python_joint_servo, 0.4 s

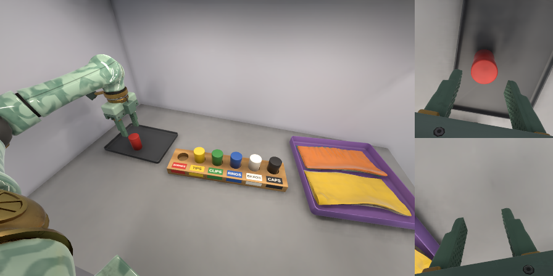R joints 129 58 -124 123 -110 88 -64, 433 -271 908, 1 -1 -100, -99 -14 -1, 45. L joints 49 80 -31 92 123 -119 -29, 442 542 908, 0 0 -100, 97 24 0, 54. Torso joints 246. Base. Head 32 41. Camera 177 44 1288, 64 39 -66, 52 -85 0
right.servo_j([2.245, 1.015, -2.160, 2.143, -1.924, 1.538, -1.122])
right.gripper.move(0.045)
left.servo_j([0.848, 1.405, -0.534, 1.604, 2.143, -2.076, -0.509])
left.gripper.move(0.054)
torso.move(0.246)
base.move(0.000, 0.000, 0.000)
head.move(0.550, 0.722)

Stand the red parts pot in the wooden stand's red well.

left.servo_j([0.786, 1.390, -0.538, 1.594, 2.071, -1.980, -0.563])
head.move(0.548, 0.723)
